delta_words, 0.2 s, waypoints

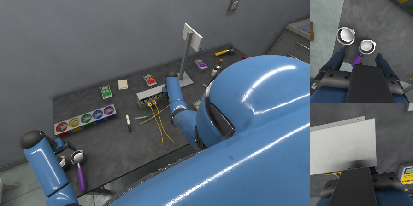R 101 818 618, 0 100 0, 90 0 43, 24. L -468 737 190, 0 100 0, 78 0 62, 94. Base. Camera 880, 0 82 57, 100 0 0

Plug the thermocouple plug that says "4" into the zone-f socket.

R left 5 down 1 away 11 tipaway 0 close 24 L down 1 away 1 tipaway 0 B500500500
